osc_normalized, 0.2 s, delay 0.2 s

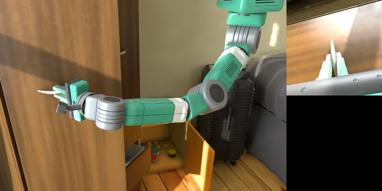R 720 129 1000, 60 -80 0, 0 0 100, 13. Base. Camera 662 917 1333, -23 -88 -42, -96 26 -1

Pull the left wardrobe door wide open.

[0.000, 0.000, 0.000, 0.000, 0.000, 0.000, 1.00, 0.000, 0.000, 0.000]
